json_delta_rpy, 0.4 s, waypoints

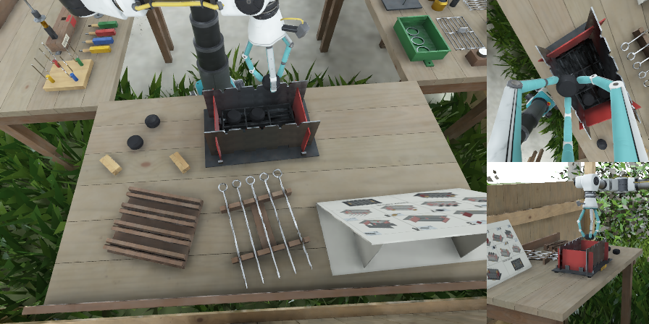R 562 48 192, 0 14 -99, 26 -96 -14, 44, tips 0 -28 199, 24 14 199, -25 15 199. Base. Camera 1012 -189 697, -43 13 -89, 36 93 -4

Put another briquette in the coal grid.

{"arm": {"position": {"x": 20.6, "y": 31.5, "z": -87.7}, "rotation": {"roll": 0.9, "pitch": -0.4, "yaw": -0.6}, "grip": 0.17, "thumb": {"thumb_x": 0.0, "thumb_y": 12.2, "thumb_z": -3.1}, "index": {"index_x": -17.8, "index_y": -9.3, "index_z": -5.0}, "middle": {"middle_x": 17.5, "middle_y": -10.0, "middle_z": -5.6}}, "base": {"forward": 0.1, "left": 0.0, "turn_left": 0.0}}
